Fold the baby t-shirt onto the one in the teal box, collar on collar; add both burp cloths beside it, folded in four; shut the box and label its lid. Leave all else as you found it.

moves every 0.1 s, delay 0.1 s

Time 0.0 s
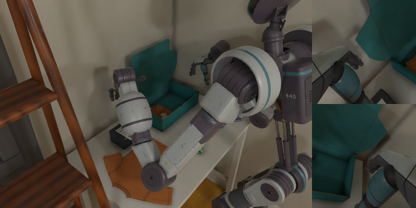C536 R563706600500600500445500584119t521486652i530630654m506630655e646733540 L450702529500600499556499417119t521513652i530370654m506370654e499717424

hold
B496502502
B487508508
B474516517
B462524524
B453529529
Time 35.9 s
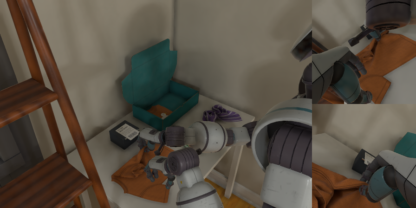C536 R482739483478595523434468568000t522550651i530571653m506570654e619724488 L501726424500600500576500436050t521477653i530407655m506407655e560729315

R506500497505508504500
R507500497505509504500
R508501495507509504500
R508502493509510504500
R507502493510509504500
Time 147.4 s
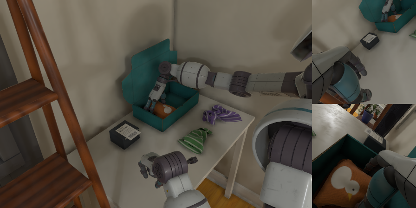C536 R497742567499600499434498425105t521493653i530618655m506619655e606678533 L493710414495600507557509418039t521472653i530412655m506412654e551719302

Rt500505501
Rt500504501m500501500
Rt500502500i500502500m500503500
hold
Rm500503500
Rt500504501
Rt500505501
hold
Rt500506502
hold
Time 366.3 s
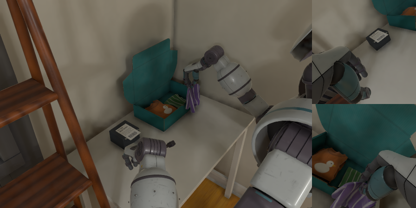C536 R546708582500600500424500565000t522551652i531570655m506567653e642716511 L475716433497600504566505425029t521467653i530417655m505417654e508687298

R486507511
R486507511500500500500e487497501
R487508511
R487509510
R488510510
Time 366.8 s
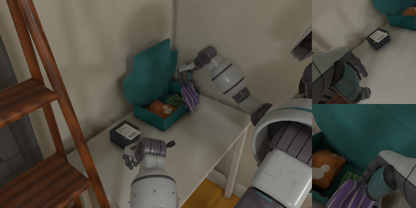C536 R539712588501600499424501565000t522551652i531570655m506567653e636715512 L475716432497600504566505425029t521467653i530417655m505417654e508687298

R489510509
R489510509
R490510508
R491510507501500501500
R492511506501500502500
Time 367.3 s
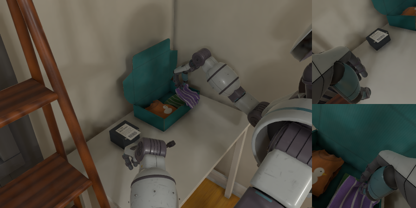C536 R533717593501600499424501565000t522551652i531570655m506567653e632713513 L475716433497600504566505425029t521467653i530417655m505417654e508687298

R492512506502500502500
R493512506
R493512506501500501500
R493511506501500502500
R494511505502500502500
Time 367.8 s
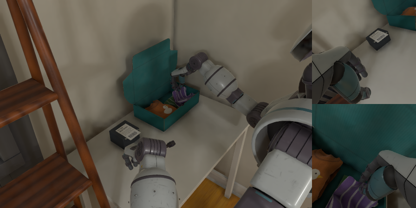C536 R529723596498600501424498565000t522551652i531570655m506567653e631713513 L475716433497600504566505425029t521467653i530417655m505417654e508687298

R494511504
R494510504502500502500
R494510504502500503500
R495510504502500503500
R495509504502500503500
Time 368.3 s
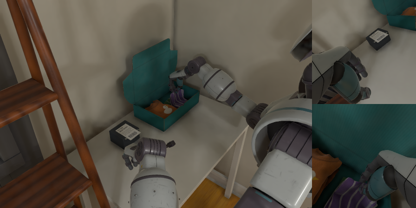C536 R526729599495600504424494565000t522551652i531570655m506567653e630714511 L475716433497600504566505425029t521467653i530417655m505417654e508687298

R496509504502500503500
R496510504502500503500
R496509504503500503500
R495509503503500502500
R495508503502500503500
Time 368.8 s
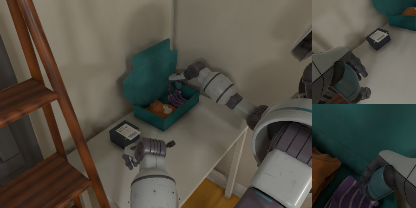C536 R523734601490599508424487564000t522551652i531570655m506567653e631716509 L475716433497600504566505425029t521467653i530417655m505417654e508687298

R495507504502500503500
R496507504503500503500
R496507503503500504500
R496507503503500504500
R496506504503500504500
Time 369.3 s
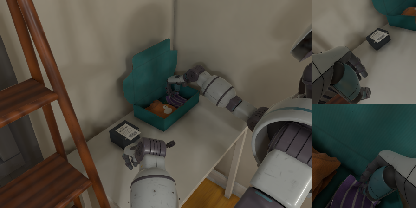C536 R521738603485598512425480563000t522552652i531570655m506567653e631717507 L475716433497600504566505425029t521467653i530417655m505417654e508687298

R496504503503500503500
R497504502502501502500
hold
hold
hold
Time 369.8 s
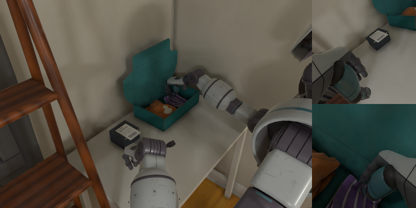C536 R519740605481597516427475563000t522552652i531570655m506567653e631718505 L475716433497600504566505425029t521467653i530417655m505417654e508687298

hold
R500501500501500501500
R500501500502500503500
R499502500503499504500
R499502501504500505500
R500502501504500505500
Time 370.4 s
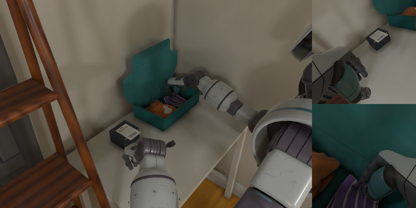C536 R519740605477596519427470562000t522552652i531570655m506567653e633720504 L475716433497600504566505425029t521467653i530417655m505417654e508687298

R501502499504500505500t501518493m500496498
R501501500503500504500t501512495i498489495m500498499
R500501500502500502500t500501499i499496498m500502500
R500500500501500501500t499491502i499504500m500508502
R500500499501500501500t499492502i500502501m500505502
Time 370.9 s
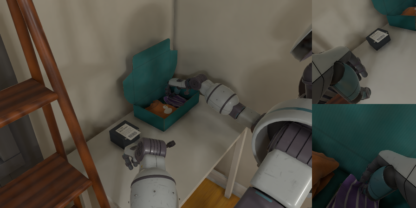C536 R519741605471592525430461560000t522551651i530570654m506569653e635722501 L475715432497600504566505425029t521467653i530417655m505417654e508687297

R501500499501500501500t499490502i500506501m500506501
R501500499501500501500t500494500m500504500
hold
Rm500501500
hold
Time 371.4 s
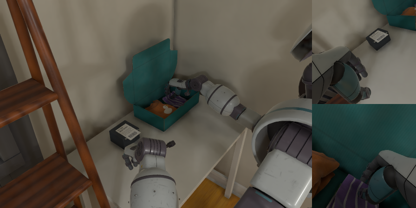C536 R519741605469592526430460559016t521540653i530576655m506576655e636723500 L475716432497600504566505425029t521467653i530417655m505417654e508687298

hold
hold
R498500502500500501500
R495500504501500501500
R493500506502500502500
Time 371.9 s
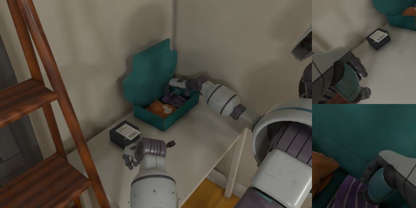C536 R518741606469591527431459559016t521540653i530576655m506576655e635722501 L475716432497600504566505425029t521467653i530417655m505417654e508687298

R492501506502500502500
R493502506502500503500
R493500505502500503500i500501500m500501500
R495500504502500503500
R496500503502500503500t500499501
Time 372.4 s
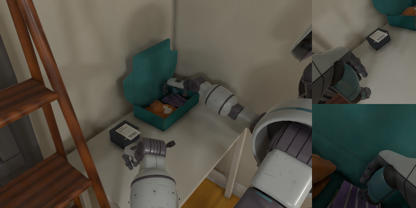C536 R514741609465589530432454558017t521540653i530577655m506577655e634722501 L475716433497600504566505425029t521467653i530417655m505417654e508687298

R498500501
R499498501t500499500i500501500m500501500
R500493500500500499500
R501488500498500497500
R501484499496502496500t500499500i500501500m500502500
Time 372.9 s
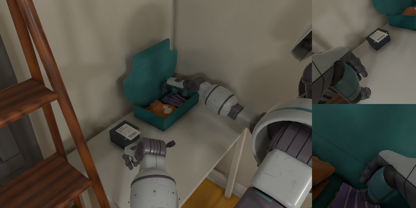C536 R514739609464588531433453557019t521538653i530578655m506578654e633721501 L475716433497600504566505425029t521467653i530417655m505417654e508687298

R502484498495505495500
R502486494495508495500t500498500i500502500m500503500
R503485491495510495500i500501500m500501500e486500493
R505485487494511495500t500498500i500502500m500501500e494499498
R506484484494511495500e497499501
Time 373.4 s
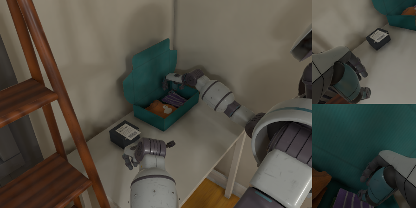C536 R515731606474593526437464569023t521536653i530579655m506580654e627721500 L475716432497600504566505425029t521467653i530417655m505417654e508687298

R507485482494512495500t501498500i500502500m500501500e494500498
R506485480495512495500m500501500e494499499
R505485479495511495500t500498500i500502500m500502500e497496504
R506487479494511495500t500499500i500501500e499495507
R506487479494511495500t500499500i500501500m500502500e494496503
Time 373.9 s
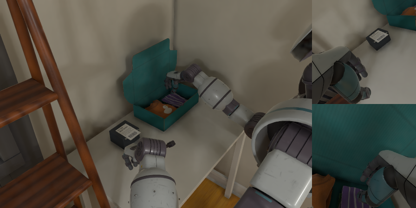C536 R519724596487597520451476584028t521534653i530582655m506582654e626720500 L475716432497600504566505425029t521467653i530417655m505417654e508687298

R506489479495512496500t500499500e494497503
R504489477497512497500e497498503
R503490476499512498500e497500499
R502490475499512499500e496499498
R502491473499512500500e497499500
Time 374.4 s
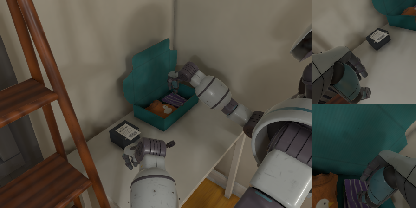C536 R522717583495598517473483595030t521533653i530583655m506583654e624719501 L475715432497600504566505425029t521467653i530417655m505417654e508687298

R501491472500512500500e494500497
R501493472500512499500e493499498
R500494476499510499500e496495504
R500496483499507499500e497496505
R500498491
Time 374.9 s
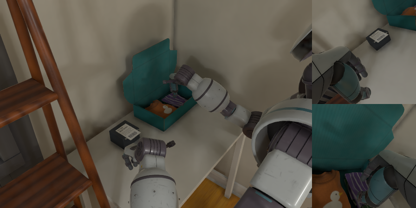C536 R522713571498598517490482598030t521533653i530583655m506583654e623719501 L475715432497600504566505425029t521467653i530417655m505417654e508687298

R500500496499501499500
hold
hold
R503496505500499500500 L499495506500499501500
R506489511501497500500 L498489513t501501500m500499500
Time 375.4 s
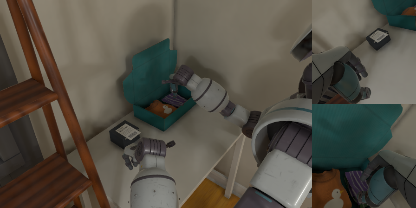C536 R522713569499599517492483598030t521533653i530583655m506583654e622718501 L475715433497600504567505426029t521467653i530417655m505417654e508687298

R510482517501495500500 L496483523501498501500
R512479521500494500500i500501500 L495480529501497501500
R512476524500494501500 L495477532501497502500
R511476524501494501500 L495477532501497502500
R511477523501494500500 L494479532502497502500
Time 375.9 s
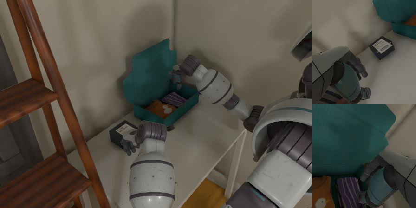C536 R528702579497598518483482597030t521533653i530584655m506583654e625715508 L473705446494600506570508429031t522468653i530417655m505416654e503693313

R510478522501493500500e510488519 L494479532502497502500i500499500
R509479522501493501500e510488519 L494479532501497502500
R509480523501494501500t500499500 L495480533501497502500
R508482522501494501500 L494482534501497502500
R507481522501494501500 L494483534502497502500
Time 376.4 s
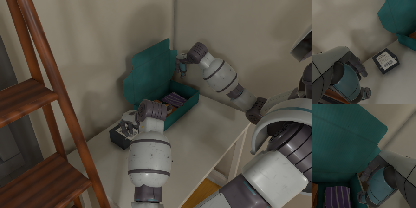C536 R534690592494598519471480593031t521532653i530584655m506583654e631708519 L471693466491599508574512433031t522467653i530416655m505416654e495698341

R506483521501494500500 L494484533502497502500
R505485521501494500500 L494485533502497502500t500501500e492496538
R505486521501494501500 L494485534501497502500
R504488521500493501500m500501500 L493486534502497502500
R504490520500494500500 L493488535502497502500
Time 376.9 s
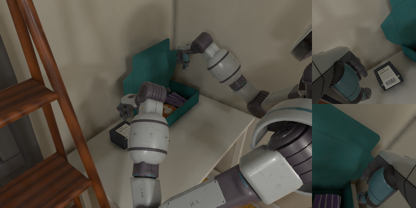C536 R536683602492598520462478590031t521532653i530584655m506583654e633703524 L468685482488599510576516437032t521468653i530416655m505416654e492697358

R503490520501495501500 L493489535501497502500
R501491519501496501500 L494489535501496502500
R500492520501497501500 L493490535501496501500
R500491520501497501500 L493490536501496501500
R499492520501497501500 L493490536501496502500e499489535
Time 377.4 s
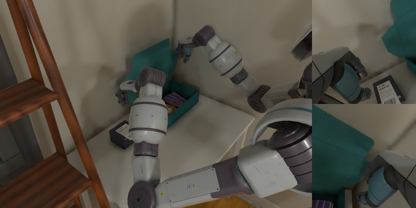C536 R537678613489597520455477586031t521532653i530584655m506584655e634698529 L465679501485598510580518443032t521468653i530416655m505416654e492694379

R498492521501497500500 L494491536501496502500e499488533
R497493521500496500500 L493491536502496502500
R496493521500496501500 L492491537502496502500
R495494521501497501500 L492492537501497502500
R495494521501497501500 L493492538501497502500
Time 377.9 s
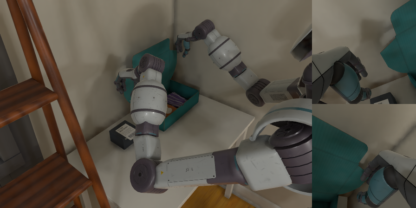C536 R536674625488597520449477583031t521532653i530584655m506584655e632690535 L462674522481598511584521450032t521468653i530416655m505416654e493686402

R494494521501497501500 L493493538501496502500
R493495521501497501500 L493494538501496502500
R492497520501497501500 L492495538502496502500e506483532
R491497520501497501500 L492496539502496502500e507482531
R490498520501497500500 L492496537502496502500
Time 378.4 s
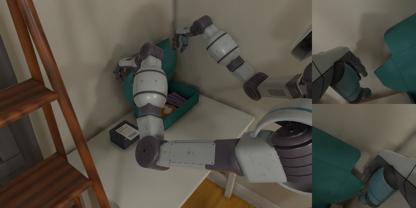C536 R533672635486597520445476580032t521532653i530584655m506584655e629684538 L459671541478597510586524456032t521468653i530416655m505416654e496679417

R492498516501497500500 L493497531
R494500511501498501500 L495500522501498501500
R497499505 L498500511
R499499501
hold
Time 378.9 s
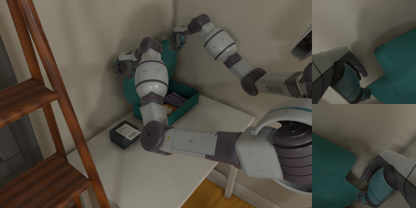C536 R530671642485597520442474577032t521532653i530584655m506584655e625679541 L457670553477597510588526459032t521468653i530416655m505416654e501672429

hold
hold
hold
R499503502 L498503503
R497505503 L497506504
R496509504 L496510506
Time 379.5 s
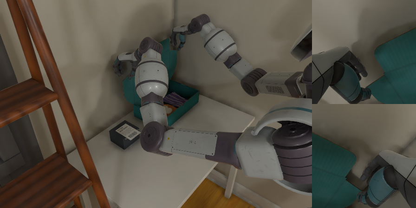C536 R529672642484597521442474577032t521532653i530584655m506584655e625679540 L456670554476597511588526459032t521468653i530416655m505416654e501672430

R496512504 L495514506
R498514503 L496516504
R499515501 L499516502
R500515499 L500516500
R500516499 L500516499
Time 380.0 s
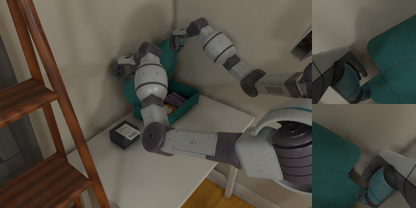C536 R528678643484597520442474577032t521532653i530584655m506584655e625681539 L455678556477597511588526459032t521468653i530416655m505416654e503675430

R500514500 L499513500e500504496
R499510500 L500509500
R500505500 L500505500
hold
hold
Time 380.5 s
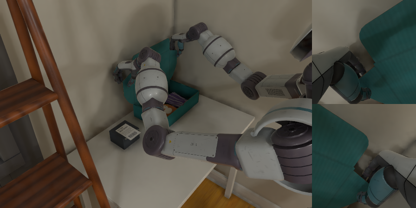C536 R528684643484597521442474577032t521532653i530584655m506584655e626683538 L454683556476597511588526459032t521468653i530416655m505416654e503676428

R500500500
Rt500501500i500499500m500499500 Lt500499500i500501500m500501500
Lt500497500i500502500
Rt500502500i500497500m500498500 L501500500t500499500
R501500499500499500500m500499500 L501500499
Rt501505499i500496499m500498499 L502500499t500497500i500503500m500501500
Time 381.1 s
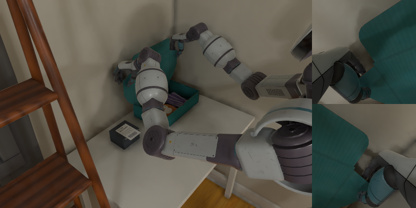C536 R528684643484597521442474577028t521534653i530582655m506583655e626683538 L455683556476597511588526459029t522467653i530418655m505417654e503676428

R502500499t500502500i500497500m500497500 Lt500499500i500502500
R501500498i500498500m500499500 L502500499t500497500i500504500m500504500
R502500498t500503499i500497499m500499500 L501500499500501500500t500496500i500504500m500505500
Rt500501500i500497500m500498500 L501500499i500505500m500505500
Rt500503500i500496500m500495500 L501500499501500501500t500496500i500504500m500505500
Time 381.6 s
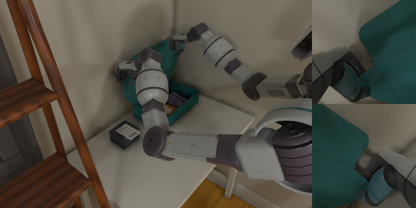C536 R529684642484597521442474577021t522538652i530577654m506581654e627684538 L455683555476597511587526459020t522463653i530423655m506422654e503677428

R501500499500499501500i500497500 L502500499t499497500i500504500m500505500
R502500498t500503500i500496500m500495500 L502500499t499496500i500503500m500504500
Rt500503500i500496500m499500500 L502499499500501500500t500496500i500504500m500504500
R502500499501500500500t500503500i500496500m500501500 L502500499t500496500i500506500m500505500
Rt500503500i500495500 L501501499t500496500i500506500m500505500
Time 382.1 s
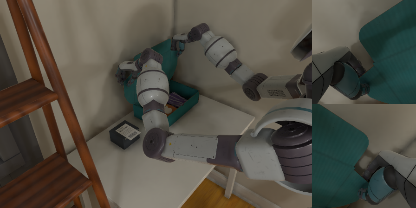C536 R529684642483596521441473576012t522541653i530571655m505576655e628685538 L456683555476596512587527458008t521457653i530429655m506429655e503678427

R501500499t499503500i500495500 L501500499t500496500i500506500m500501500
Rt499503501i500501500 Lt500497499i500502499m500501499
Rt500503501 Lt501493497i500503497m501503498
Rt500504500 Lt501490496i500505497m501505497
Rt500506500 L500500500
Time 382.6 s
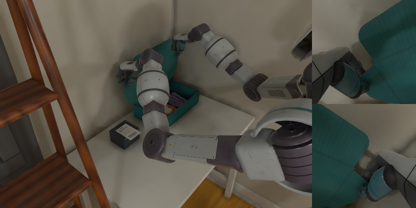C536 R530684642483596521441473576008t521546654i530570655m506577655e629685537 L457683554476596512587527458001t522454653i530435653m506430654e503679426

Rt500503499i500498499m500499499
Rt501505498i500494498m500497499
Rt500502500i500499500m500497500
R501500499500501501500t500498500i500501500m500496500 L501500499500499500500
R503500497500502501500t500500499i500499500m500501500 L503500498501497501500
R505501495500505501500t501506498i499496499m500500499 L505500497501495501500
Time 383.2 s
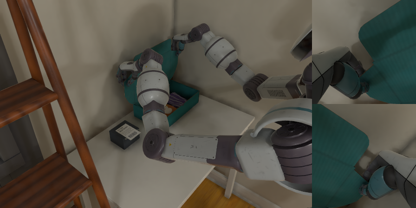C536 R530684642483596521442473576003t521549653i530570655m506575654e629686537 L457683554476596512587527459000t522454652i530436653m506431654e503679426

R507501494500507501500t501510497i499493498m500498499 L508500496501493500500
R507501493499508501500t501510497m500497499 L509500495502491500500
R507501492499509502500m500496499 L510501495502491500500
R507501492500509502500i500493497 L510502495502491500500
R507502491499509502500 L510502495502491500500
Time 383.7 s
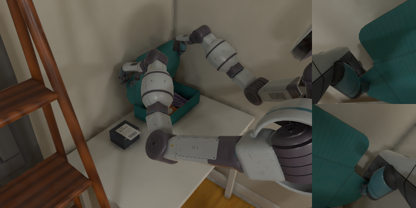C536 R533684638483596523452472583001t521551652i529569654m506576654e630690534 L460683552474596512591529471000t521454652i530436653m506430654e506681428

R506502492499509502500i500494498 L509502496502491500500
R506502493498509502500 L509502497502491499500e505501506
R504502493498509502500 L508502498502491498500t503491498i499502499m500507498
R503502493497509501500 L507502498501491497500
R502502493497508501500 L507502499501491497500
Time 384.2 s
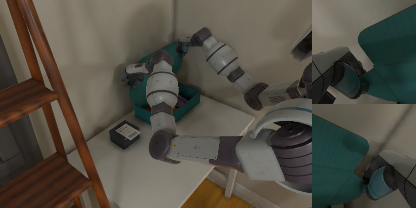C536 R537685635483596524468472590000t520551652i530568654m506576654e630695531 L465684549473595512595529487000t520453652i530436653m506429655e509683430

R502502494497508501500 L507503500502491497500
R501502494496509501500e494500497 L507503500502492497500
R501502494496509501500 L507503500502492497500
R501503494496508501500 L506503500502491497500
R501503493496508501500t504508498m500494498 L507503500502491497500
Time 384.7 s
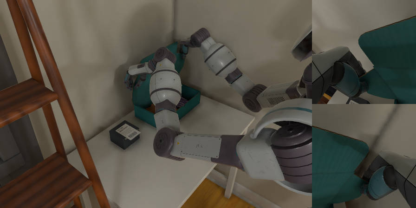C536 R539685632484596521483476596000t519552652i530568654m506576655e627696529 L468685548476596512597524503000t520453652i529435653m506429655e513683434

R501503493496508502500 L507504501502492497500
R501504493496508502500 L507504501503492497500e503497507
R500504494496508502500 L507504501503491496500t505492498i500504499m500507497e500495505
R500504494496508502500 L505504501503491496500e500494505
R500504494496508502500 L506504501503492496500e501495505
